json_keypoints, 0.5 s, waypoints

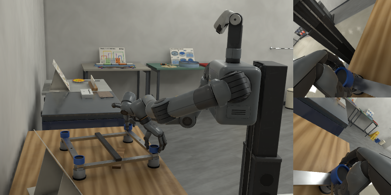R 533 -481 99, 0 0 -100, -8 -100 0, 48, tips 16 17 123, 27 81 125, 6 81 124, -15 74 121. L 377 -138 97, 3 -6 -100, 94 -34 4, 47, tips 17 -15 124, 26 -78 125, 6 -78 125, -15 -72 121. Base. Camera 402 1437 712, 1 -98 -22, -100 -2 3
{"right": {"points": [532.8, -480.4, 219.1, 535.8, -447.3, 98.9, 530.6, -514.7, 99.2], "thumb": [16.1, 16.9, 123.1], "index": [26.7, 81.2, 125.0], "middle": [5.6, 81.0, 124.2], "ring": [-15.0, 74.1, 120.7]}, "left": {"points": [374.0, -131.7, 217.0, 408.6, -149.9, 98.7, 345.7, -127.0, 95.8], "thumb": [16.8, -14.8, 123.6], "index": [26.4, -78.3, 124.7], "middle": [5.6, -78.3, 124.8], "ring": [-14.8, -71.9, 121.2]}, "base": [0.0, 0.0, 0.000]}

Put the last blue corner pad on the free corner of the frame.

{"right": {"points": [533.5, -481.7, 219.5, 501.6, -457.7, 99.7, 563.5, -506.4, 99.3], "thumb": [16.6, 9.1, 123.2], "index": [26.8, 84.5, 124.9], "middle": [5.6, 84.0, 124.2], "ring": [-16.2, 83.9, 120.7]}, "left": {"points": [373.4, -132.4, 218.4, 409.1, -116.0, 98.4, 343.2, -158.8, 98.7], "thumb": [16.8, -9.6, 123.6], "index": [27.0, -84.6, 124.7], "middle": [5.6, -83.9, 124.8], "ring": [-16.0, -84.5, 121.2]}, "base": [0.1, 0.0, 0.000]}
